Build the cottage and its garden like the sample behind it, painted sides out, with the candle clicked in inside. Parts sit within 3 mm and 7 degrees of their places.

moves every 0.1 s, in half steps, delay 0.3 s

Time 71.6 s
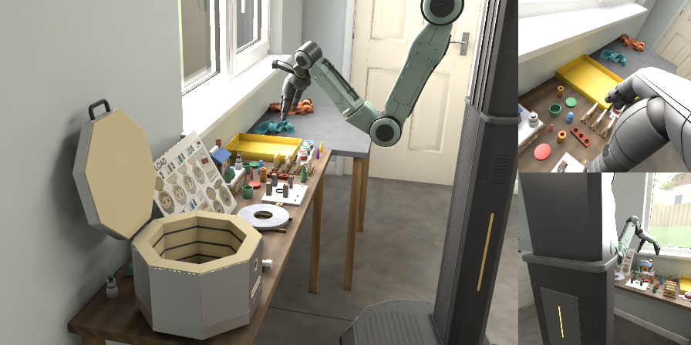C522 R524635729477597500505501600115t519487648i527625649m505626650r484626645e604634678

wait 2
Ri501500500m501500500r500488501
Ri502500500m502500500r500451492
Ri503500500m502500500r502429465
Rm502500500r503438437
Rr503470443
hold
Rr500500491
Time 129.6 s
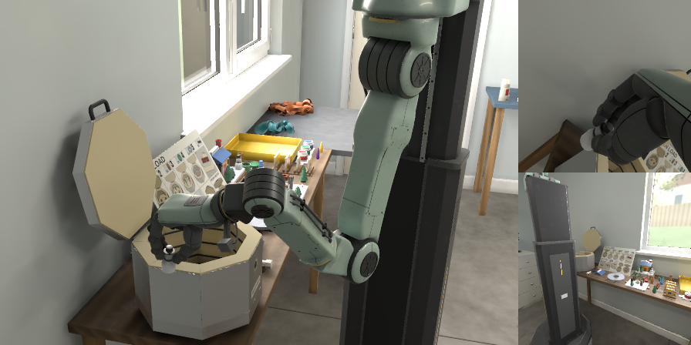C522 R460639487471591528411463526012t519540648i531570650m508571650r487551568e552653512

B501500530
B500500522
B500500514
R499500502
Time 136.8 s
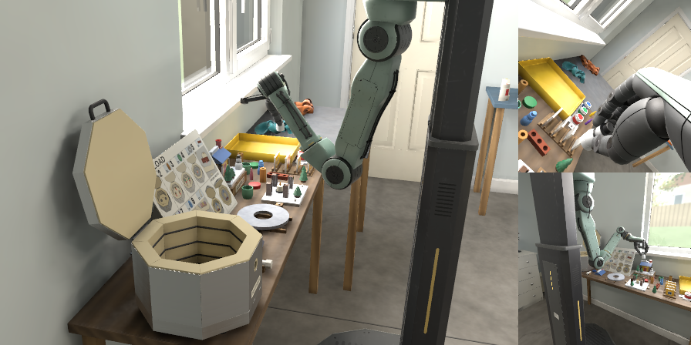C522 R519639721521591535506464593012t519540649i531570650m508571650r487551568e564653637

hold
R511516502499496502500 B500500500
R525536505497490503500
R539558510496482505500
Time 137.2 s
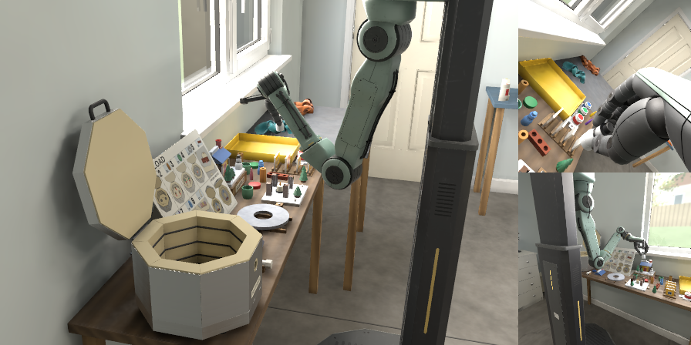C522 R519639721521591535505464593012t519540649i531570650m508571650r487551568e564653637

R548572512495474506500t502510498m500494498
R552578513492470506500
R551578512491470508500
R548576509491470508500
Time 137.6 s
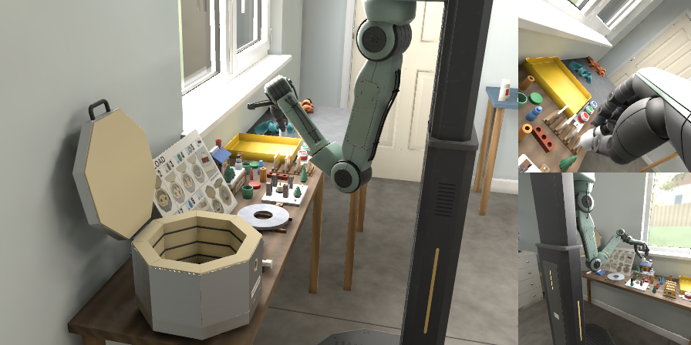C522 R524647723517592534499466594012t519540649i531570650m508571650r487551568e573655632

R546576511492472506500
R543576511493474505500
R541576511493474505500
R532566509495480503500
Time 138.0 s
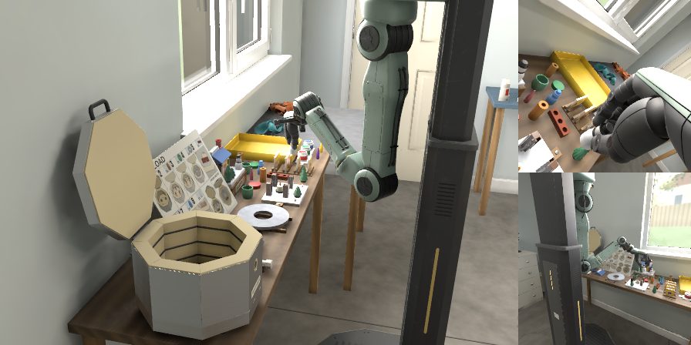C522 R534664725505595529479472594012t520540649i531570650m509571650r487551568e587656618

R519548506496488502500
R509526502499494502500
R503510500500498500500
Rt500507498i499497499m499496498
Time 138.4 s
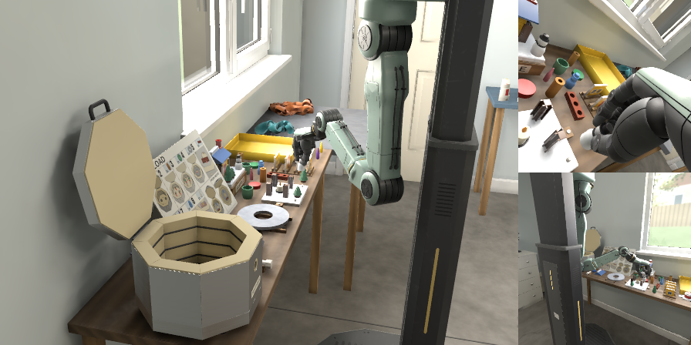C522 R542680727497597524463477590012t520540649i531570650m509571650r487551568e588655610

hold
hold
R500506500m500497499
R500518500e500518500
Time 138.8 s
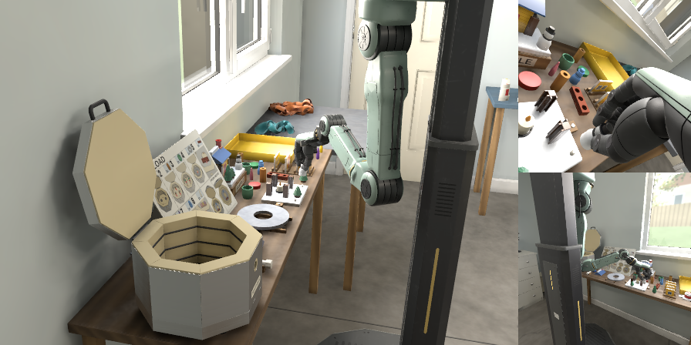C522 R543684727496597523461477589012t520540649i531570650m508571650r487551568e588655609

R500532500e499536502
R500534500e499540502
R499524502e500528500
R500510500
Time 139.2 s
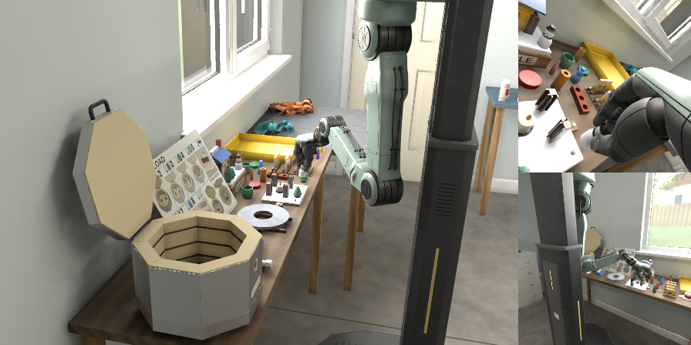C522 R543686727496597523461477589012t520539649i530570650m508571650r487551568e588656609

hold
hold
hold
R497504500498500496500
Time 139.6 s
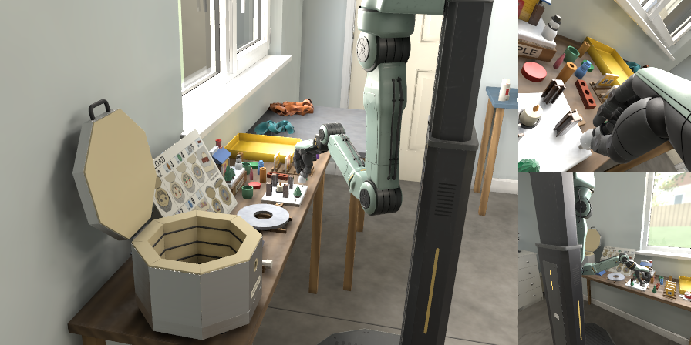C522 R543691727496597523461477589012t520539649i530570650m508571650r487551568e588662609

R496506502497500492500
R496506502495500490500
R496508499494500492500
R498510499497500495500
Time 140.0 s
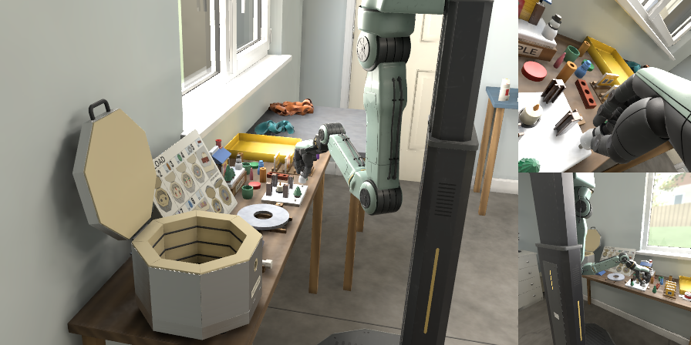C522 R543691727497597523460478589012t520539649i530570650m508571650r487551568e588662610

R500512500t499507498
R500514500
R500514500
hold
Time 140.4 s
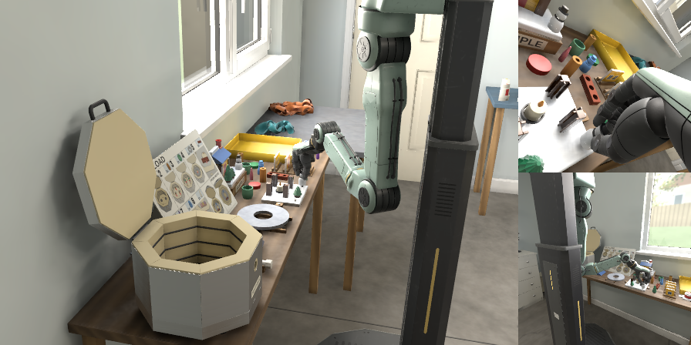C522 R542693727503598520459483590012t520539649i530570650m508571650r487551568e588662613

R500502500
hold
hold
R500502500t500504499i500499500m500498499
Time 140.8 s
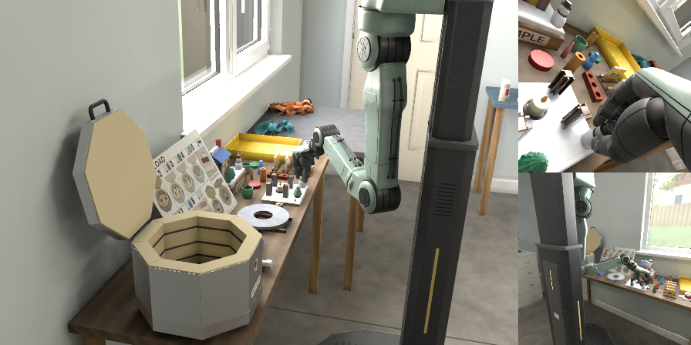C522 R542696727503598520459483590012t519539649i530570650m508571650r487551568e588662612

Rt501500500i500499500m500499500
Rt500499500i500501500m500501500
Rm500501500
Rt500499500i500502500m500502500
Rt500499500i500502500
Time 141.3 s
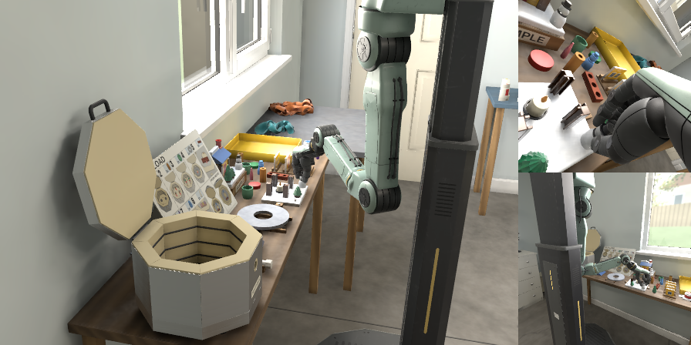C522 R542696727503598520459483590014t519538649i531570650m508572650r487551568e588662612

Rt500495500i500505500m500505500r500500501
Rt500494500i500507500m500507500r500498505
Rt500496500r500499506
Ri500504500m500503500r500499506
Rr500499506
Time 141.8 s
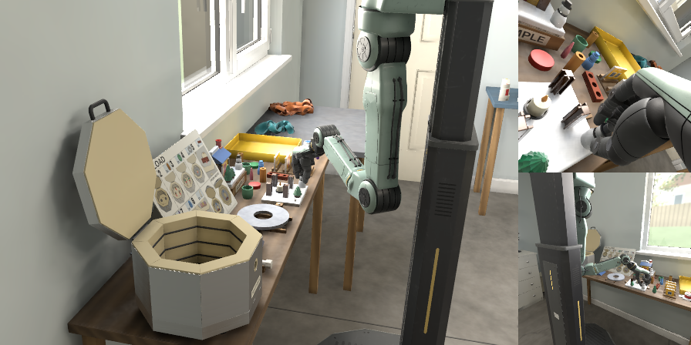C522 R542696727503598520459483590020t519535649i531574650m508575650r487551568e588662612

Rr500499506
R500488500r500499504
R500470500r500499502
R500456500498498499500
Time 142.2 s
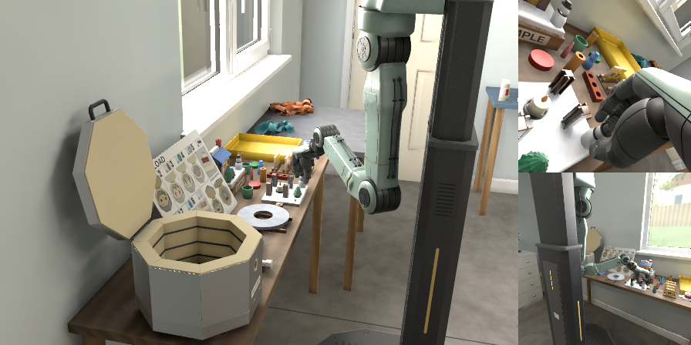C522 R542696727503598520459483590028t519532649i531579650m508580650r487549576e588662612

R500448500500494497500r500500501
R500450506501486496500
R502464513499476492500
R502478520499470489500
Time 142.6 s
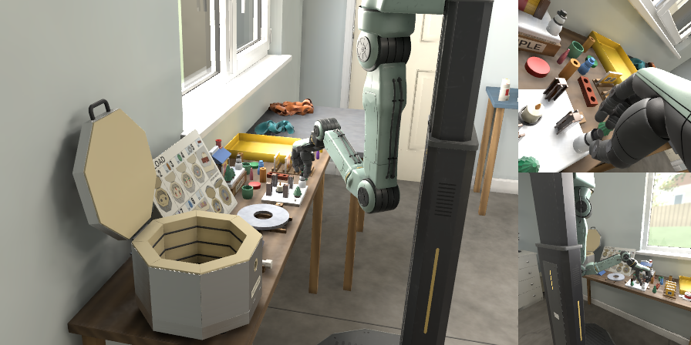C522 R542689727503598520458484589028t519532649i531579650m508580650r487548579e587663614

R502488523501468490500
R503492524502468489500
R503494524502468489500
R503498524503468490500
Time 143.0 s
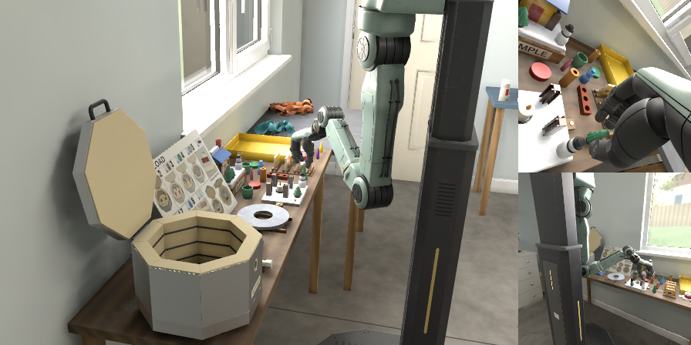C522 R543682730506598521441486580028t519532649i531579650m508580650r487549580e584663620

R503500524505468491500
R505502522505468491500
R505502522505468491500
R503504521506468490500
